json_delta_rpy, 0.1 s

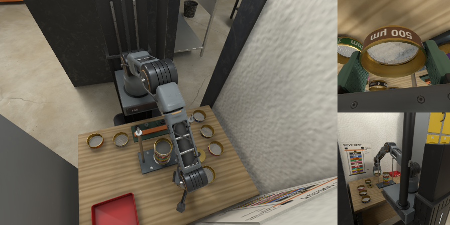R 586 78 97, -18 9 -98, -45 -89 0, 81. Base. Camera 689 -90 807, -52 25 -82, 33 94 8

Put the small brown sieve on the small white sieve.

{"arm": {"position": {"x": -7.3, "y": -6.4, "z": 10.9}, "rotation": {"roll": 0.2, "pitch": 0.2, "yaw": 1.5}, "grip": 0.76}}
